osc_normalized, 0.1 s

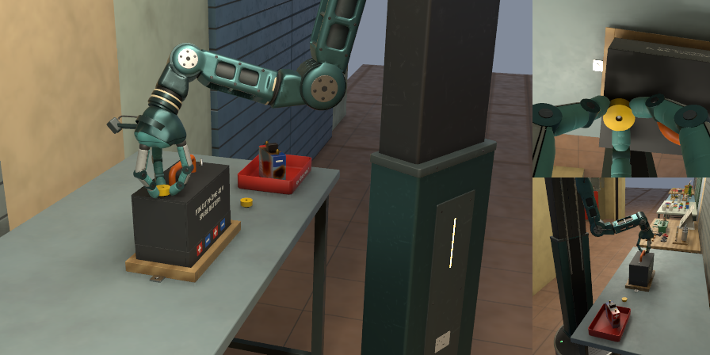R 253 346 956, 0 0 -100, 14 -99 0, 22, tips 0 -21 152, 15 9 151, -16 9 151. Base. Camera -843 1039 1450, 71 -62 -35, -66 -75 0

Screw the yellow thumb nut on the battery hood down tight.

[0.001, 0.000, 0.005, 0.000, 0.000, 0.000, 0.89, 0.000, -0.063, 0.031, 0.069, 0.038, 0.041, -0.066, 0.038, 0.041, 0.000, 0.000, 0.000]
